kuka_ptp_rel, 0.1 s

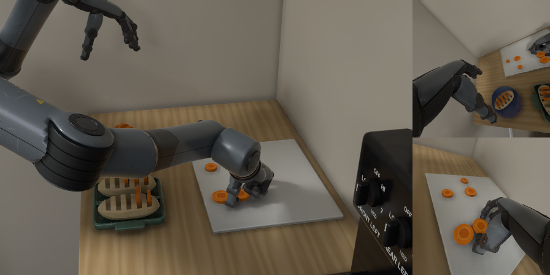R joints 39 56 -56 75 81 -33 5, 652 -298 907, -8 21 -97, 96 28 -1, 21, tips 18 20 107, 26 71 109, 6 44 71, -13 40 63. L joints 31 -6 -32 117 -12 -115 35, 505 6 1187, 0 0 -100, -100 0 0, 96, tips 17 13 122, 29 -106 123, 6 -107 125, -18 -107 121. Torso joints 802. Base. Camera 26 -1090 1637, 48 72 -50, 83 -56 0

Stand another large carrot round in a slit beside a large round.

R: PTP_REL {A1 -0.01, A2 0.58, A3 0.12, A4 0.86, A5 -0.26, A6 -0.23, A7 0.63}
R: GRIP(5.8)
R: SET_middle({middle_x 0.0, middle_y 0.0, middle_z -1.6})
R: SET_ring({ring_x 0.0, ring_y 0.0, ring_z -1.6})
L: PTP_REL {A1 -0.03, A2 0.00, A3 -0.04, A4 0.06, A5 -0.03, A6 -0.03, A7 0.01}
